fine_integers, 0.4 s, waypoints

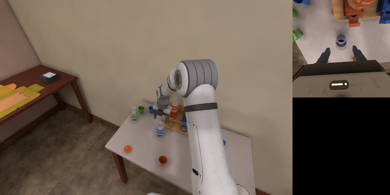R 589 178 178, -1 -1 -100, -28 -96 1, 73. Base. Camera 7 166 856, 75 14 -65, 19 -98 0
58936,17848,17780,31026,-4371,-181,7310,0,0,0

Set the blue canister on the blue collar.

58883,17855,10067,31044,-4374,-176,7310,-1,0,-2
